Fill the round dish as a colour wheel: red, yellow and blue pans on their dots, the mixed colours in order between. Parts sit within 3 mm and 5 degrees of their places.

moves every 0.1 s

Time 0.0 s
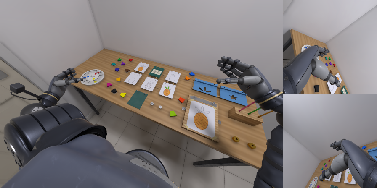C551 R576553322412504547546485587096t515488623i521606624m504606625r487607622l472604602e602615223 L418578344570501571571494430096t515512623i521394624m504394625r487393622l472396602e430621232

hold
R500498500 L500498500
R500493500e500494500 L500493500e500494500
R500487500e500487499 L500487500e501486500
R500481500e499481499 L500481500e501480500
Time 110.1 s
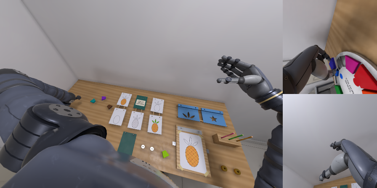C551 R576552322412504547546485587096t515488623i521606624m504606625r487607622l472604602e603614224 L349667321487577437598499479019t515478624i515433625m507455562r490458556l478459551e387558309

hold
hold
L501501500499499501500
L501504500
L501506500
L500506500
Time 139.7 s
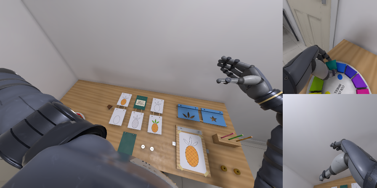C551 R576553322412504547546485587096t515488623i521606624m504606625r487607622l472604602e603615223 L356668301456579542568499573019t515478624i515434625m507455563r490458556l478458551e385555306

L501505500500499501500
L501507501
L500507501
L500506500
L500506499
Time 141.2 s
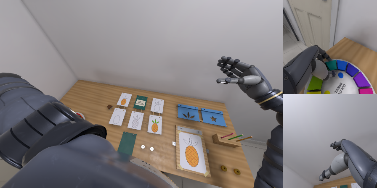C551 R576553322412504547546485587096t515488623i521606624m504606625r487607622l472604602e603615223 L356672301455579542567500574022t514480624i515432626m507455563r490457556l478458551e386560306

L500495500t500503500i500496500
L500490500t500507500i500490500m500501503r500501502l500501501
L500484499t501515500i500483500m500501506r500502506l500502505
L501480497t501521500i500478500r500501504l500501504
L505477489t501517500i501482500m499500506r500501503l501502504
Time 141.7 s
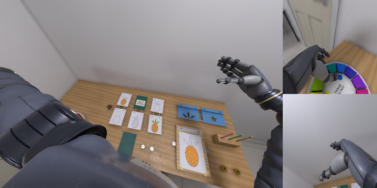C551 R576553322412504547546485587096t515488623i521606624m504606625r487607622l472604602e603615223 L356665300455579542567500574050t515498625i514410626m507456568r490459560l478460555e385554306

L510476478t500509500m499500505r500501505l501501504
L516475463t500502500m500501505l501501504
L521476450r500500504
L524479444
L524484443l500500501
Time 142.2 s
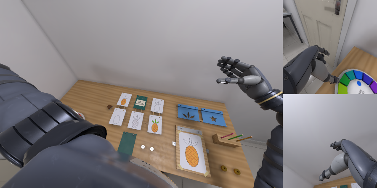C551 R576553322412504547546485587096t515488623i521606624m504606625r487607622l472604602e602615223 L366653277455579542567500574058t515503624i515404626m507457574r490460565l479461559e385549306

L522489448
L519493456
L512496471
L506498485
L502500495
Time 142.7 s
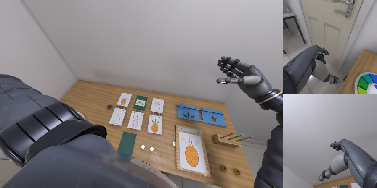C551 R576553322412504547546485588096t515488623i521606624m504606625r487607622l472604602e603615223 L374650260455579542567499574058t515503624i515404626m507457574r490460566l479461560e384559304

hold
L500500500
hold
hold
hold
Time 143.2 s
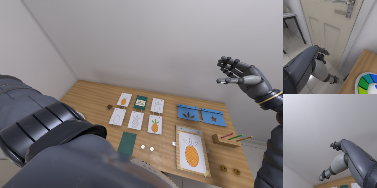C551 R576553322412504547546485587096t515488623i521606624m504606625r487607622l472604602e603615223 L374650260455579542567500574058t515503624i515404626m507457574r490460566l479461560e384559304

hold
hold
hold
hold
hold
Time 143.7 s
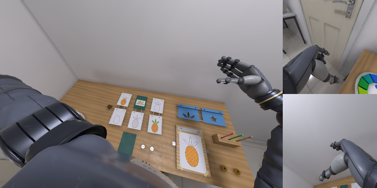C551 R576553322412504547546485587096t515488623i521606624m504606625r487607622l472604602e603615223 L374650260455579542567500574058t515503624i515404626m507457574r490460566l479461560e384559303

done
